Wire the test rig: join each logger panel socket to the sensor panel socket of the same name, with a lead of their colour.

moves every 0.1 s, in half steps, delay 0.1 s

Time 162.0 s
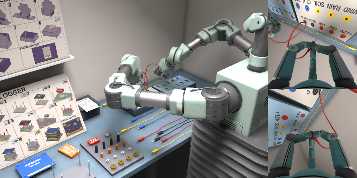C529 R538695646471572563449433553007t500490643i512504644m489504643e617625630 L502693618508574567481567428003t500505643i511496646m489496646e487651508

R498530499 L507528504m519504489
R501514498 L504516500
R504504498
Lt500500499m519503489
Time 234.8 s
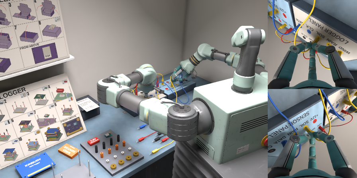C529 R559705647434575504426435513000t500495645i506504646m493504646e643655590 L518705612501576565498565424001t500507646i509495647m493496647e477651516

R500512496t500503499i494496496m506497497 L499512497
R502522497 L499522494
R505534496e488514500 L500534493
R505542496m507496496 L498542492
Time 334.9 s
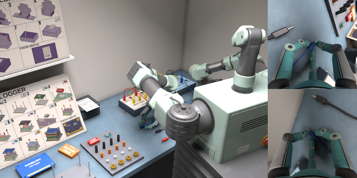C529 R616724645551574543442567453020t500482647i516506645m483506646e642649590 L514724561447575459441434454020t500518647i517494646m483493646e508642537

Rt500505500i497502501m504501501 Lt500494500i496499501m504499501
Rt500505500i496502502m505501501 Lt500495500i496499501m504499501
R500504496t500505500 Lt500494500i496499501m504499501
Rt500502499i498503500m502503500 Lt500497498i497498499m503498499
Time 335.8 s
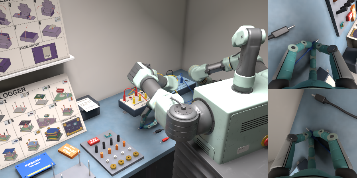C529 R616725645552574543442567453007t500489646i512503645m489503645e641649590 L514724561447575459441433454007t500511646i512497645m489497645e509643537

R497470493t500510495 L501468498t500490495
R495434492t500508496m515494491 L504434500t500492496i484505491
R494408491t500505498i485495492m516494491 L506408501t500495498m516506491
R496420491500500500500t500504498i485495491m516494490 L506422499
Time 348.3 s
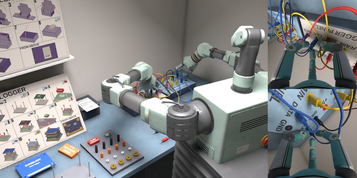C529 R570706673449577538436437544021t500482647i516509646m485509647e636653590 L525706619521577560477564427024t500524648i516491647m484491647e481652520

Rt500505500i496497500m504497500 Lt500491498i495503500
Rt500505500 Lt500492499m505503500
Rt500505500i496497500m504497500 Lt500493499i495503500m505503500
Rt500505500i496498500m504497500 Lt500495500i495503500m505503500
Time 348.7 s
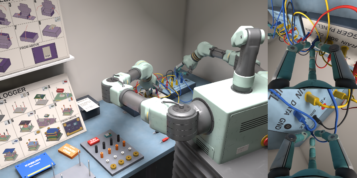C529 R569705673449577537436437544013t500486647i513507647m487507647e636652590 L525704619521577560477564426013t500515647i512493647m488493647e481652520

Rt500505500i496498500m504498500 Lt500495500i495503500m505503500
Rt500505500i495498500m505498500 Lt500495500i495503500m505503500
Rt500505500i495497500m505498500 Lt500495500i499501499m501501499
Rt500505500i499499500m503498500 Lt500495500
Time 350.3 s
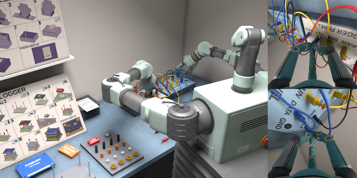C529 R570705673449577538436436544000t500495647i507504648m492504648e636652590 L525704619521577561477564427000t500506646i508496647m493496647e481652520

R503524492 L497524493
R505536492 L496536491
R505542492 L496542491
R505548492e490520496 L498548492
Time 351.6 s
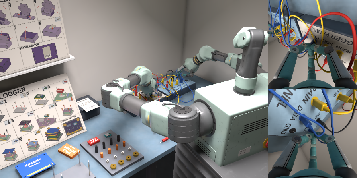C529 R571708672447575540438434543001t500498646i507509648m492509648e637655590 L524708617521575563478567429001t500503645i507491648m493491648e480656518

R489492503t500483501i511502499m490502499 L504494512t500516502i510497500m490498500
R493486500i512504500m489504500 L503488507i510496501m488496501
R499474494i510503501m491504501 L502476497t500506500i508496500
R506450487501498498500i505502501m497501500 L504454486t500503500i504499500m497499500e498470503
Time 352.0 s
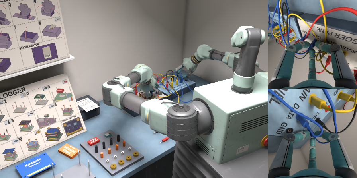C529 R569708674449577537436437544023t500481646i517510646m483510646e635653590 L524708620521577560477564426023t500519647i517490647m483490647e481654520

R512432481500496496500i501501500 L505434480498502503500i501500500e496450502
R523422474502488482500i499500500m502499500 L509424470486506510500i499501500e505430510
R536426466501476468500i498500500 L512428458472510518500
R553436453502466452500m501500500 L520436442461514525500t500499500
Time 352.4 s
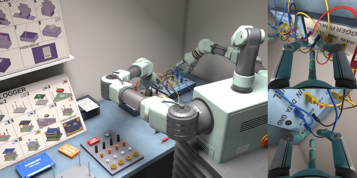C529 R571699672450579536433439542027t500480646i519511646m481510646e639648591 L525699617520578559475562426027t500521647i519489647m482489647e480647520

R567446441502460444500e524434496 L523446425456518529500
R584462425503456438500 L530464406451520533500
R598476415503452434500 L533478391447520536500
R610496406502450428500 L538498378445522539500
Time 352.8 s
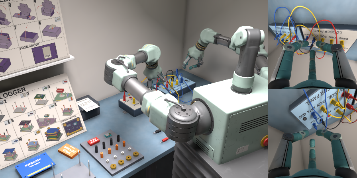C529 R582690663469591529410462523025t500480646i518511646m482510646e645637590 L529690605510593536459537416025t500520647i518490646m482490647e485631523

R614514404503448427500 L539512373442522540500
R617530403502448426500 L537530372442524540500
R613544405502448426500 L536542374441522539500
R607554411502448428500 L535556380441522539500
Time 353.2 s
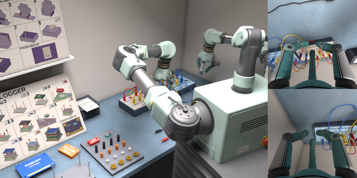C529 R603692647502596527400504493025t500480646i518511646m482510646e658631588 L535692583490599504444498417025t500520647i518490646m482490647e495620527

R597564419502450428500 L531566390443522538500
R585570431502452433500 L524572404447520536500
R571574443501456437500 L517574419451518533500
R554572458502460444500e486530508 L510572438456516529500e584570538
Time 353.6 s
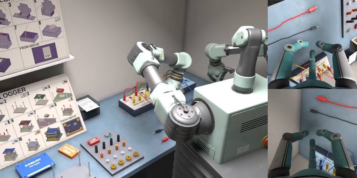C529 R622702633532588534417544465025t500480646i518511646m482510646e666632586 L539702563466591474439458433025t500520647i518490646m482490647e511621535

R540566470502466452500 L507566455464516524500e570582532
R523544482501478468500 L504546472476510516500e541566518
R510524487 L501524484e518542509
L498506492
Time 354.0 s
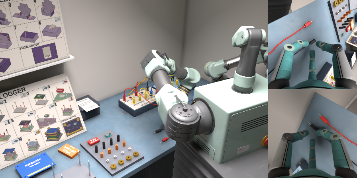C529 R631714628549576544443566450025t500480646i518511646m482510646e663637587 L541714554450576458442435451025t500520647i518490646m482490647e523632540

L499500494
R499496497
hold
hold
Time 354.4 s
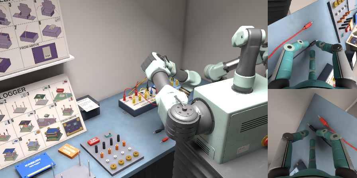C529 R631715628550575545445567450025t500480646i518511646m482510646e663638587 L541715553449575457443434452025t500520647i518490646m482490647e523634540

hold
hold
R498496499
hold
hold
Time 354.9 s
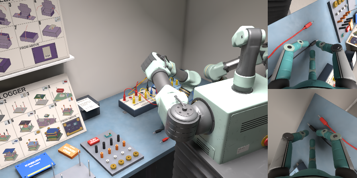C529 R631715628549575544445566450025t500480646i518511646m482510646e663638587 L541715553449575457443434452025t500520647i518490646m482490647e523634540

hold
R520510522500502500500 L471508494
R536524544500504500500 L445522490
R539538543 L444536488
R522540525 L466542491
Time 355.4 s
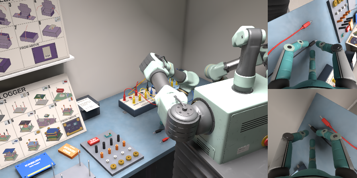C529 R635717633550575543444566451025t500480646i518511646m482510646e665641587 L535717552449575457443434452025t500520647i518490646m482490647e517636539

R508534505 L488536493
R502524497 L499526494
R501516491 L504516498
R500514488t500504500i497499500m503499500 L504512500t500496500i496501500m504501500
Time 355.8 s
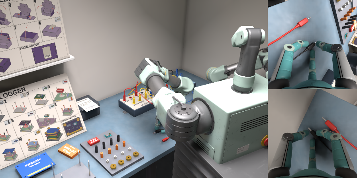C529 R637723635550575544444567451024t500480646i518509646m482509646e664645587 L533723552449575457443434452024t500520647i518491646m482491646e517640539

Rt500505500i496499501m504500501 L503512499t500495500i496500501m505500501
Rm504501501 Lt500495500i496499501m505499501
R500506496t500505500i497502501m504502501 Lt500495500i496498501m504498501
Rt500505500i496501501m504502501 Lt500495500i496498501m504498501
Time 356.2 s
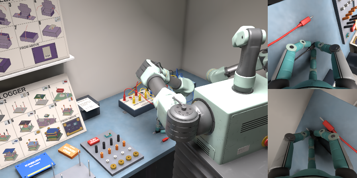C529 R637724634550575544444567451015t500484646i514504645m485504645e664645587 L533724552449575458443434452014t500516647i514496645m486496645e518641540

Rm504502501 Lt500495500i498496501m504498501
R500504496t500501500i499504501m501504501 Lt500497498i496497499m504498499
Rt500505497i494500497m506500497 Lt500493495i490501495m510501495
Rt500510494i488497493m512497493 Lt500488493i485504492m515504492
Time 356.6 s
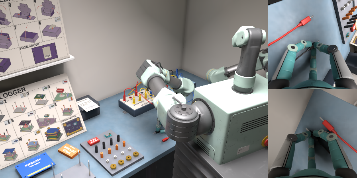C529 R637724634550574544444567451010t500487647i512503646m487503645e664646587 L533725552449575458443434452009t500513646i512497645m488497645e518642540

Rt500512493i485495491m516495491 Li485505492m515504492
R500500496 L499498497
R499488494 L501486498i486504493
R497468493 L501468498
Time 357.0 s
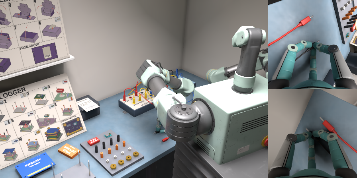C529 R637724634550574544444567451006t500490644i511503645m488503645e664645587 L533724552449575457443433452006t500510645i512497645m489497645e518641540

R494434491t500508496i485495492 L504434500t500492496i485505492m515505492
R494408491t500504498 L506410501t500496497i484505491m516506491
R495422490i484495491 L504422500t500496498
R498456492m516495491
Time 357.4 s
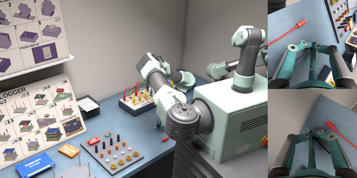C529 R636714633550575544444566451005t500493643i511503645m489503645e666640586 L534714553449575458443434451005t500507644i512497645m489497645e518634539

L499488497t500496498
Lm516505490
R498498499
Ri483496491 Lm517505490
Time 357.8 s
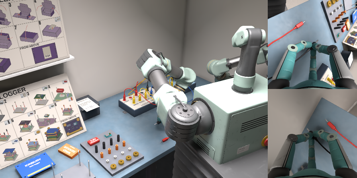C529 R636711633550575543444566451005t500493643i511503645m489503645e667637586 L534711553449575457443434452005t500508644i512497645m489497645e518629539

Rt500503499 Li483505491
R498494496m517496491 L499496497t500497499
R492478502500508512500 L497480508509498494500
R485458509499516525500 L494458525519494484500i483504491e456480484
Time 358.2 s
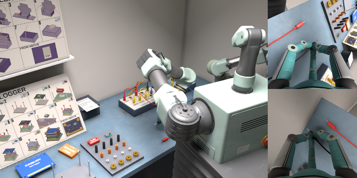C529 R636711633550575543443566451005t500493644i511503645m489504645e667637586 L534710553450576458442434451005t500508644i512497645m489497645e518629539

R468436520496526540500i483496490 L487438548530488474500m517504490
R452426529495532549500 L477428571536486468500
R430422544493536557500i482496490 L469424596541484464500i483504490m518504490
R416422556493538561500 L460422617545484462500
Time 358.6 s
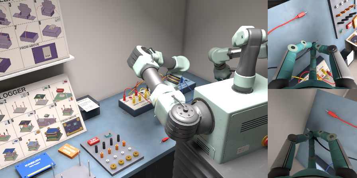C529 R628700638534588533419546462005t500493644i511504645m489504645e668632585 L532700565467590471437456435005t500508644i511497645m489497645e505623533

R403426565493540564500t500502499m518496490 L452426635546482460500i482504490
R396432569494542567500 L445432645549482460500m518503490
R390442571494544567500 L444442647550482458500t500498499i483504491
R393450570493544568500i482497490 L445452642552482457500i483503491
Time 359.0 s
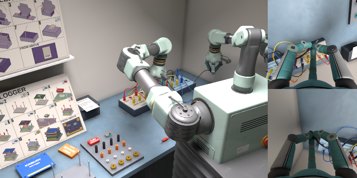C529 R612690648508597524403513481005t500493644i511504645m489504645e662630587 L525689588489599492438487422005t500508644i511497645m489497645e498624530

R399464564493544568500 L448466633551482456500
R410478557493544568500m518497490 L451480620551480456500
R425496548495542565500 L460498602550482458500
R438510539494540562500 L466512585548482461500m518503490
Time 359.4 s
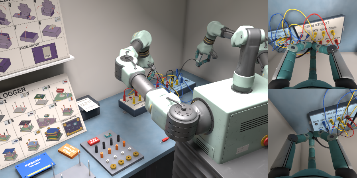C529 R593684660474594521404472508005t500493644i511504645m489504645e650632589 L517684612515596522450527418005t500508644i511496645m489497645e494631529

R454524528495538558500t500501500m518497491e507550500 L473526563546484465500
R467534519495536553500i482497490e521554501 L479536546542484467500t500499499i482503490
R479544511498530546500e528554496 L488548528536488473500
R485550505498522534500m519497490 L493554515527490479500t500499500
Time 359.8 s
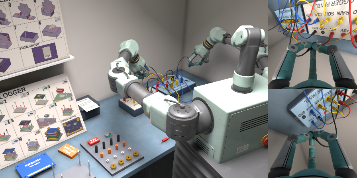C529 R584688666449582527423443530005t500493644i511504645m489504645e651640590 L512688625530582548466556425005t500508644i511496645m489497645e488643526

R493552500499512521500 L499554506516494486500
R494550499 L502550501
R498538496501502503500 L501538498504500498500
R498520496 L502522497m519502489
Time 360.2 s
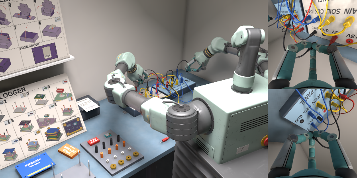C529 R583698667442575530433434536005t500493644i511504645m489504645e655648589 L512697627535575556474565429005t500508644i511496645m489497645e484653522

hold
Ri481498490
Lt500492496i485506492m515506492
R500496496
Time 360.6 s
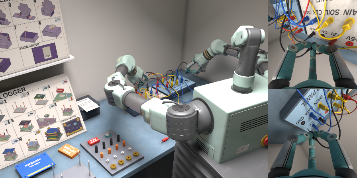C529 R583700667442575531434434536005t500493644i511504645m489504645e655650589 L512699627535575557473566430005t500508644i511496645m489496645e484656522

hold
Ri481497489 Lm516506491
Rm519497489
R499496494
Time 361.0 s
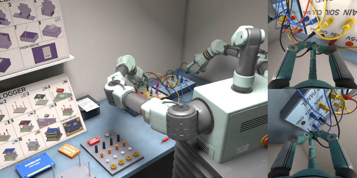C529 R583700667442575531434434536005t500493644i511504645m489504645e655650589 L512699627535575557473566430004t500506644i511496645m489496645e485656522

R500496493 L500494493
hold
Rt500500501
Rt500500501
